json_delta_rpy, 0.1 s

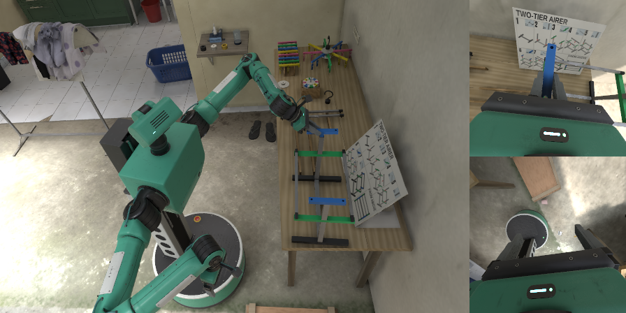R 405 -359 255, 0 0 -100, 0 -100 0, 110. L 626 315 350, 73 14 -67, 20 -98 0, 19. Base. Camera 706 -694 1340, -29 60 -75, 94 31 -11

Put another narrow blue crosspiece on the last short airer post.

{"left": {"position": {"x": 0.3, "y": 0.2, "z": -4.6}, "grip": 0.00}}
